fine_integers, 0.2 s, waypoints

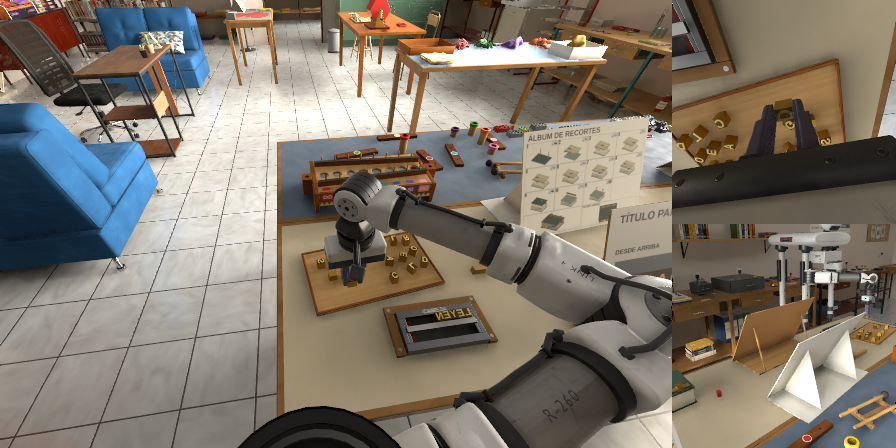R 610 -98 94, 1 0 -100, -7 100 0, 20. Base. Head -8 43. Camera 252 -12 600, 72 -10 -69, -14 -99 0
60988,-9825,9447,-1067,31270,9,2019,0,0,0,-1406,7554

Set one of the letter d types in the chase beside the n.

58328,-15284,9722,7892,30305,-32,0,-1,10,0,-1356,7554
